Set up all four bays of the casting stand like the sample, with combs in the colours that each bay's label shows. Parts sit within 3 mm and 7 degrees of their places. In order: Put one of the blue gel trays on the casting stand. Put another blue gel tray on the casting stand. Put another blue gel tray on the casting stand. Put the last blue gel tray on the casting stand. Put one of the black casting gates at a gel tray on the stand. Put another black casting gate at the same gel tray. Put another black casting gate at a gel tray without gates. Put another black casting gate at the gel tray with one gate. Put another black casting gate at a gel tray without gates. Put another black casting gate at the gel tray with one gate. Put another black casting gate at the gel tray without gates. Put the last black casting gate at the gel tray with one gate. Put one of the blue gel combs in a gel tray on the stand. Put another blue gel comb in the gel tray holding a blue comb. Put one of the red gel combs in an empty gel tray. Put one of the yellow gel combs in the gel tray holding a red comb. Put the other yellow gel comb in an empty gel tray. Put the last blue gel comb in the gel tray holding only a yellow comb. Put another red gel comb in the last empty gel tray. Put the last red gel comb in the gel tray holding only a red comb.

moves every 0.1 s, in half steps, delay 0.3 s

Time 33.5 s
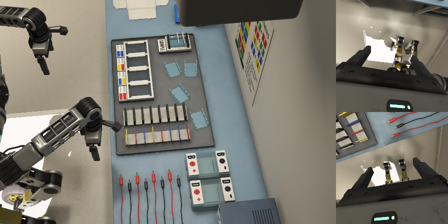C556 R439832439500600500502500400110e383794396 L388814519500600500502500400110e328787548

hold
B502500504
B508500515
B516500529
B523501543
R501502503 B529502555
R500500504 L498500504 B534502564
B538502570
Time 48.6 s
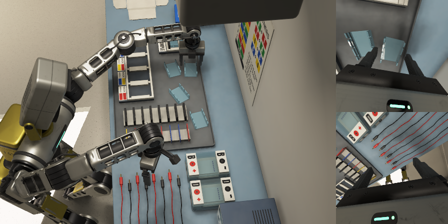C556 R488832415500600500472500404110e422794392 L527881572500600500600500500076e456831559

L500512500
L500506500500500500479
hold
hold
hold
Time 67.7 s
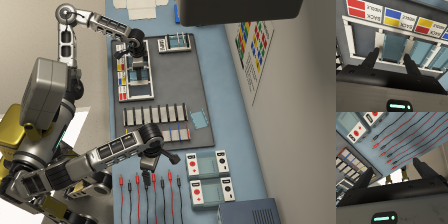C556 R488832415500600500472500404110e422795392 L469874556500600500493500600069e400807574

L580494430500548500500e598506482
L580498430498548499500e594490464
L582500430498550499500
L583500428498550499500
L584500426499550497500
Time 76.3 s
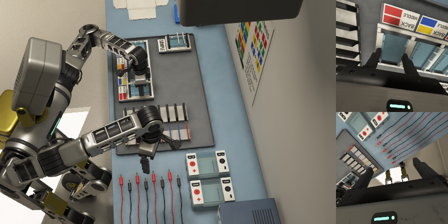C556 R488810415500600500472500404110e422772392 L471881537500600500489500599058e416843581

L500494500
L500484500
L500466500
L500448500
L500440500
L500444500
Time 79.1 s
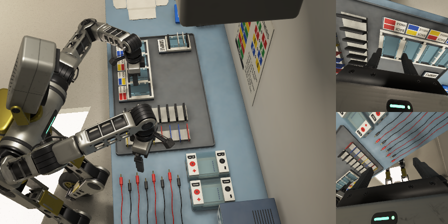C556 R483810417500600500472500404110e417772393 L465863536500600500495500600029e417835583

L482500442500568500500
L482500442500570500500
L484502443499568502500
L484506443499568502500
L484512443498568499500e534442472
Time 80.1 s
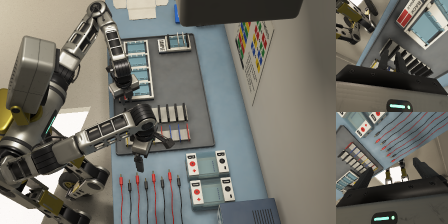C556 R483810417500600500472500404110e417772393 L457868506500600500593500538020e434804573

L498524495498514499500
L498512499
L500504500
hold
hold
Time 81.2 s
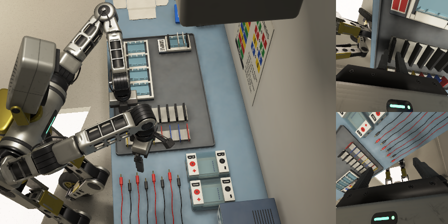C556 R483810417500600500472500404110e417772393 L456880502500600500599500511020e441803568

hold
hold
L500500500500500500487
hold
hold
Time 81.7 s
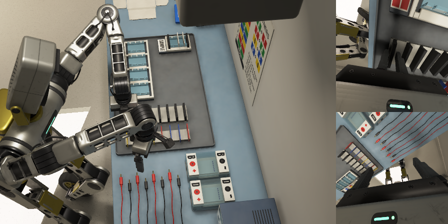C556 R483810417500600500472500404110e417772393 L456884502500600500599500511020e442803568

hold
L500498500
L500484500500500500497
L501468503
L499446515
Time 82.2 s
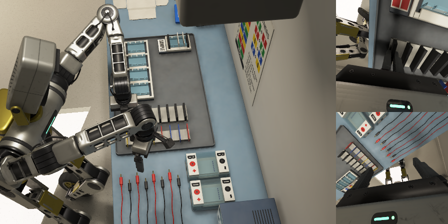C556 R483810417500600500472500404110e417772393 L456884502500600500599500511007e442803568

L500432536
L497440568
L497462595
L495484607e412668545
L495498612e411654520
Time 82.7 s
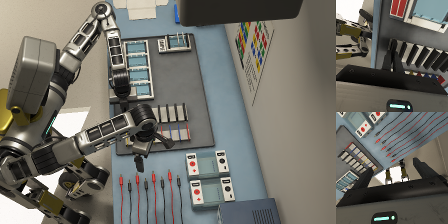C556 R483810417500600500472500404110e417772393 L456871507500600500599500511007e430810577

L493504615e410612506
L493504615e408560505
L495502616e411518507
L494500618e419500504
L494500618e432496502
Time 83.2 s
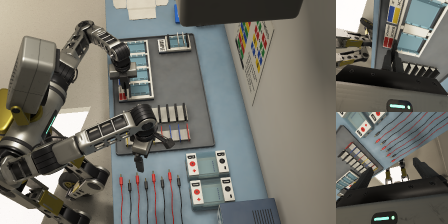C556 R483810417500600500472500404110e417772393 L455868536500600498599500511007e406844583

L495500616e446494500
L496500614e461496498
L496502614e470496498
L496504614
L496506610
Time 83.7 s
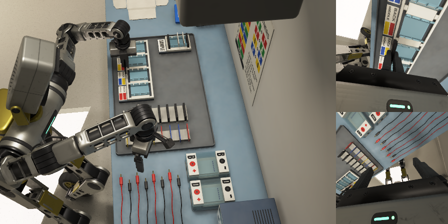C556 R483810417500600500472500404110e417772393 L453868566500600499599500511007e389844583

L496508592
L497512572
L498512548
L499512529
L500508513
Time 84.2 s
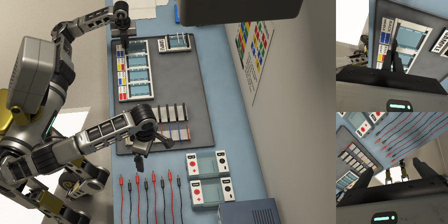C556 R483810417500600500472500404110e417772393 L452870593500600499599500511007e386843583

hold
hold
hold
L500510500
L500522500
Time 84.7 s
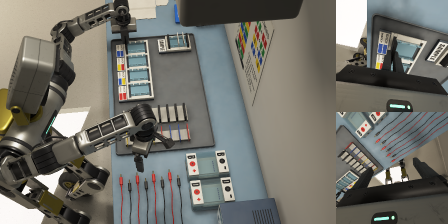C556 R483810417500600500472500404110e417772393 L451872598500600500599500511007e386843583

L502528501
L503528499
L502526501
L500522500
L500516500
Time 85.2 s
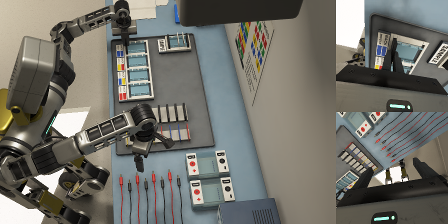C556 R483810417500600500472500404110e417772393 L452877598500600500599500511007e385844583

L500512500500502500500
hold
hold
hold
L500500500500500500513
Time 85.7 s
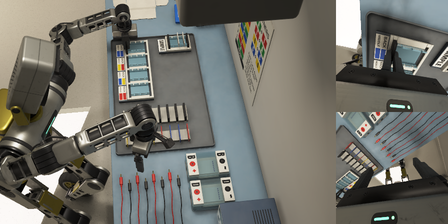C556 R483810417500600500472500404110e417772393 L452881599500600500599500510007e384845582

hold
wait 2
L500492500
L500480500
L502460492
L503440477
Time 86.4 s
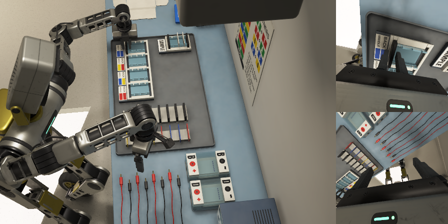C556 R483810417500600500472500404110e417772393 L452881599500600500599500510020e384845582

L506436452
L511452425e515486505
L514470406e515484505
L513484399e520484505
L512492396
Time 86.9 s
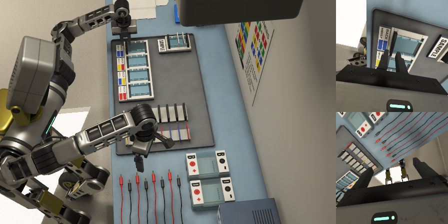C556 R483810417500600500472500404110e417772393 L453868591500600500599500510020e388842584

L513498394
L515500395
L515500395e553490502
L515500394
L515502394
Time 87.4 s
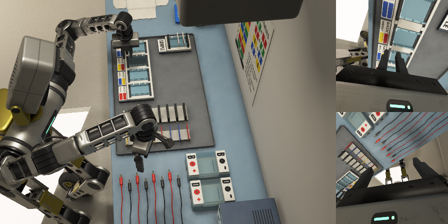C556 R483810417500600500472500404110e417772393 L456865564500600501599500510020e395839585

L514502393
L514500393
L515502394498498499500
L515508394
L514516397e585422460
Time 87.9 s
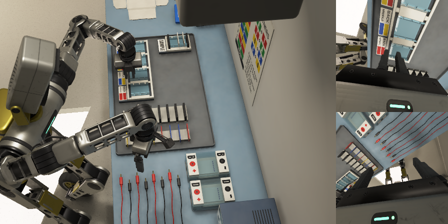C556 R483810417500600500472500404110e417772393 L460865536500600501599500510020e414829584

L515524404
L513532421
L508542444
L505540467e530472471
L504530484e515480483
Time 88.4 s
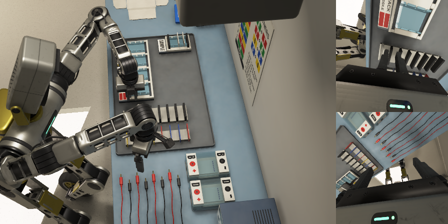C556 R483810417500600500472500404110e417772393 L464869509500600501599500511020e437810573

L503516495e505492494
L503508499
hold
hold
hold
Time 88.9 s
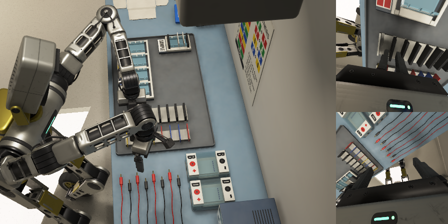C556 R483810417500600500472500404110e417772393 L465877503500600500599500511020e441806569

L500514500e503494495
L500528500e505486489
L500532500e507492490
L500528500e508502493
L500518500e506506496
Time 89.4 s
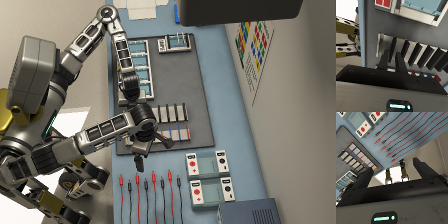C556 R483810417500600500471500404110e417772393 L465880503500600500599500511020e442805568

L500508500
hold
hold
L500500500500500500487
hold
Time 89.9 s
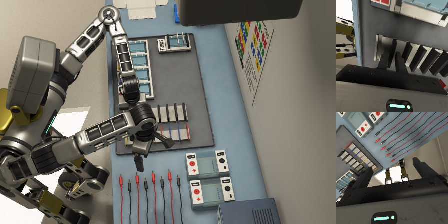C556 R483810417500600500472500404110e417772393 L465884503500600500599500511020e443805567

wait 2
L500498500
L500484500500500500497
L501466503
L502444514
L503430533
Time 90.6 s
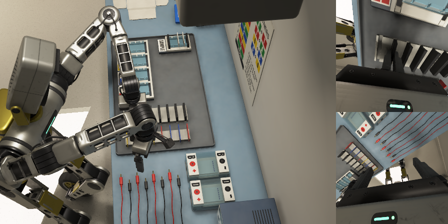C556 R483810417500600500472500404110e417772393 L465884503500600500599500511007e443805568

L507446566
L510474597
L510494613
L511502615
L512504614e435600519
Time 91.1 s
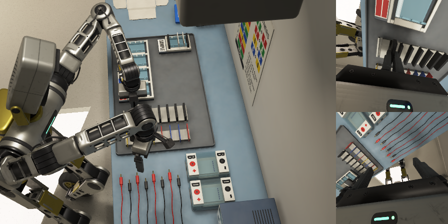C556 R483810417500600500472500404110e417772393 L466870513501600500599500511007e429814578

L511502615e443578507
L510502617e453560501
L511502615e455528504
L512502618e462508505
L512500618
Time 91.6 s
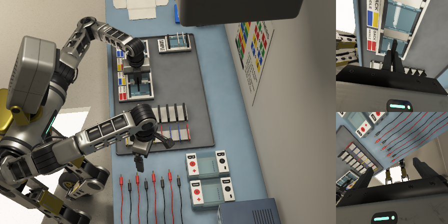C556 R483810417500600500472500404110e417772393 L469869543500600499599500511007e412840583

L512500618
L513502616
L512502614
L512502609
L510504595
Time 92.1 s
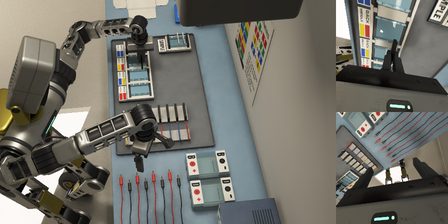C556 R483810417500600500472500404110e417772393 L472870574500600499599500511007e405842584

L509506576
L505508552
L504508531
L502506514
hold
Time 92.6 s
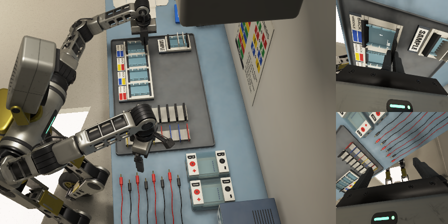C556 R483810417500600500472500404110e417772393 L474871598500600499599500511007e408840584

hold
hold
L502510501
L502522501
L499528502
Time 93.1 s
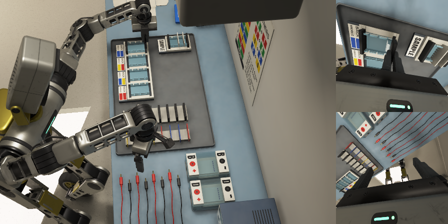C556 R483810417500600500472500404110e417772393 L474872601500600500599500511007e408839584

L497528501
L498526499
L498522499
L500516500
L500510500
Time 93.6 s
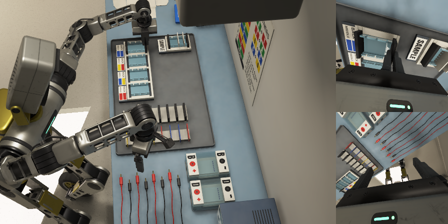C556 R483810417500600500472500404110e417772393 L474878601500600500599500511007e406841584

L500506500
hold
hold
hold
L500498500500500500513
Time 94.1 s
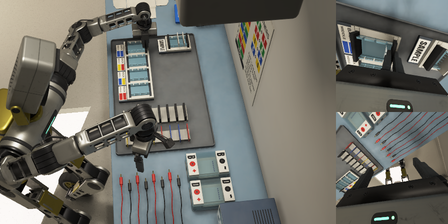C556 R483810417500600500472500404110e417772393 L474881601500600500599500511007e406842584

hold
hold
hold
hold
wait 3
L500494500
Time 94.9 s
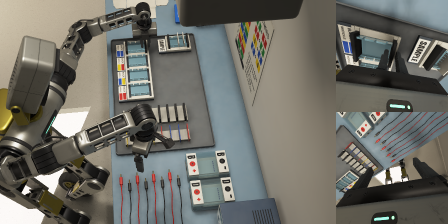C556 R483810417500600500472500404110e417772393 L474881601500600500599500511020e406842584

L500480500
L501458494
L500436482
L499432457
L499448426
L499470403e502494501
L498488396
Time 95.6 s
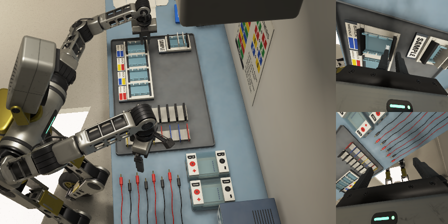C556 R483810417500600500472500404110e417772393 L474870598501600500599499511020e408840584

L498498394
L498502392
L500502393
L500502393
L498502392
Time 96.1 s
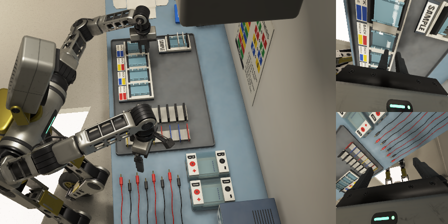C556 R483810417500600500472500404110e417772393 L474865572500600501599500511020e409838584

L499502390
L499502390
L500502393
L500504393
L499506390e565428468
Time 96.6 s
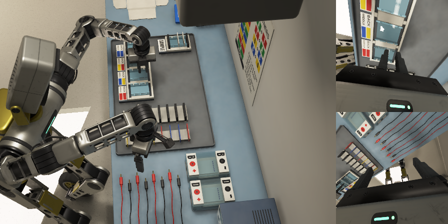C556 R483810417500600500472500404110e417772393 L474865543500600501599500511020e419828583

L499514394
L499526399
L499536417
L501544440e544462457
L502542465e529476470
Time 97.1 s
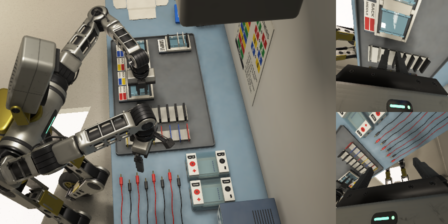C556 R483810417500600500472500404110e417772393 L474867515500600501599500511020e436810574

L501530485e513486484
L500518496e505496494
hold
hold
hold
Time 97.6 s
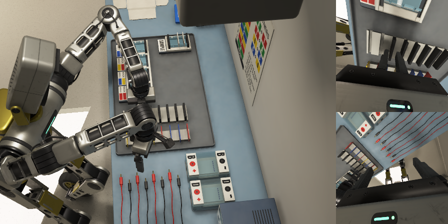C556 R483810417500600500472500404110e417772393 L474876504500600500599500511020e443804567

hold
L500516500
L501530498
L501534498e509488487
L500530500e508490488
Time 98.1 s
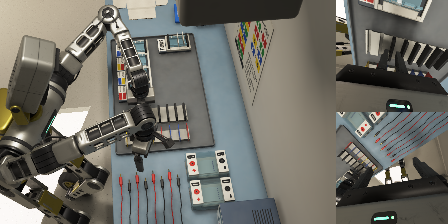C556 R483810417500600500472500404110e417772393 L474878504500600500599500511020e443804567

L500518500
hold
hold
L500500500500502500487
hold
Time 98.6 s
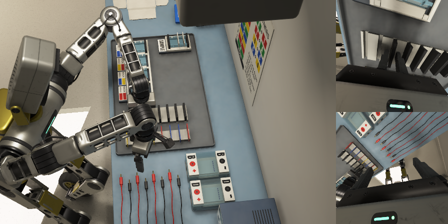C556 R483810417500600500472500404110e417772393 L474884504500600500599500511020e445803565

hold
hold
L500498500
L500488500500500500497
L499472502
L497450510
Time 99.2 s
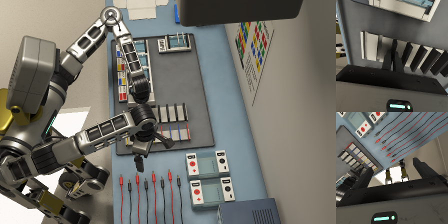C556 R483810417500600500472500404110e417772393 L474884504500600500599500510007e445803565

L494434526
L486440555
L479456581
L475478595
L472492600
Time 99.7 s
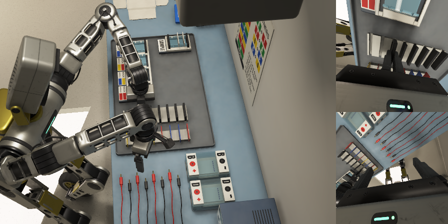C556 R483810417500600500472500404110e417772393 L472871510500600500599500510007e437804572

L473500603
L474502601e429626511
L473504603e429588503
L472504605504498502500e424548504
L471502606e420514507
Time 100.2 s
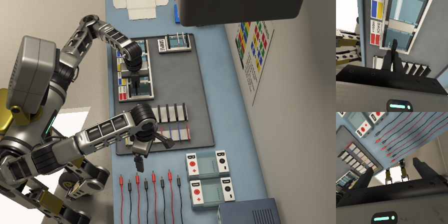C556 R483810417500600500472500404110e417772393 L465868538501600499600500510007e415837583

L472502605e423500506
L474504601e434500503
L477506596e445502499
L479508581e459504497
L485510562
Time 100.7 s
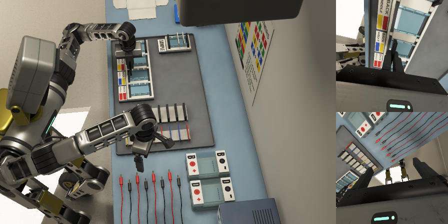C556 R483810417500600500472500404110e417772393 L458869563500600499599500511007e396844584

L491512540
L495512522
L498508508
hold
L500500500
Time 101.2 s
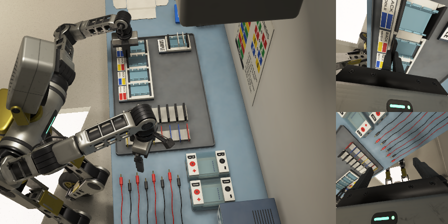C556 R483810417500600500472500404110e417772393 L454871577500600500599500511007e388846583

hold
L500502500
L500510500
L500520500
L500526500
L500528500
L502526501
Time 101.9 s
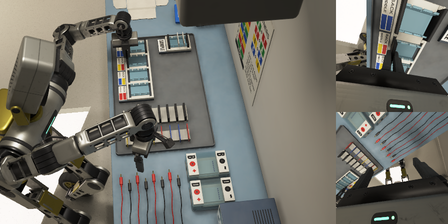C556 R483810417500600500472500404110e417772393 L454873578500600500599500511007e387846582

L500524500
L500518500
L500512500
hold
hold
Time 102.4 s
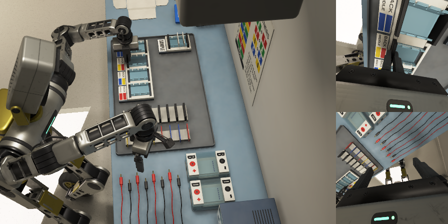C556 R483810417500600500472500404110e417772393 L454880578500600500599500511007e385847582

hold
L500500500500500500513
hold
hold
hold
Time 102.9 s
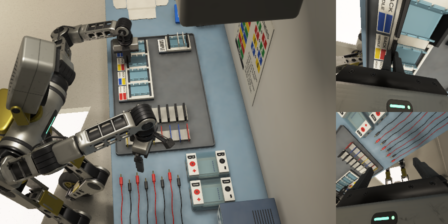C556 R483810417500600500472500404110e417772393 L454881578500600500599500511020e385847582

L500492500
L500478500
L504456491
L508432479
L518430455e540468514
L528450427e552460513
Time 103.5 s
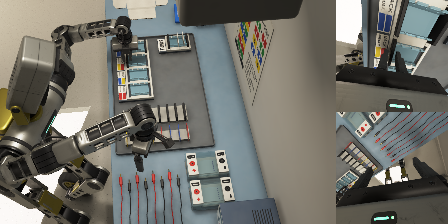C556 R483810417500600500472500404110e417772393 L454876577500600500599500511020e387847582

L536474406
L540490399
L539498396
L539502396
L541502395
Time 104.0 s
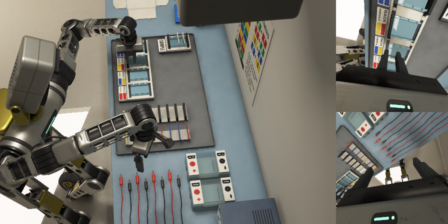C556 R483810417500600500472500404110e417772393 L462865557500600501599500511020e402837585

L541500395
L541502395
L541506395e584422462
L540514399e581418451
L539520405e574420441
